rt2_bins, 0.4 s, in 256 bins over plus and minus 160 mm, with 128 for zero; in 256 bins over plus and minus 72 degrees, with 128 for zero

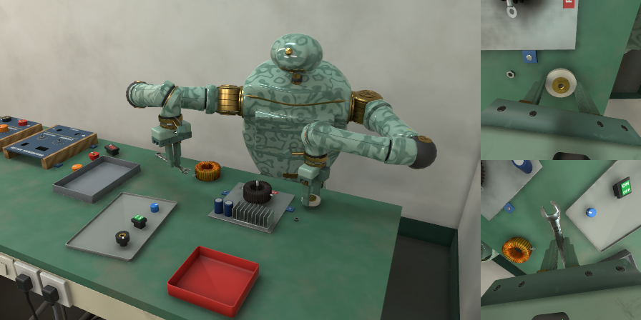R 499 -353 131, 0 0 -100, 77 -63 0, 13. L 472 70 29, -1 -1 -100, -87 50 0, 55. Base. Camera 1553 11 694, -88 -13 -45, -15 99 0

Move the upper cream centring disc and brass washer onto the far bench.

0 128 128 128 128 128 128 255 128 128 123 128 128 128 150 128 128 128
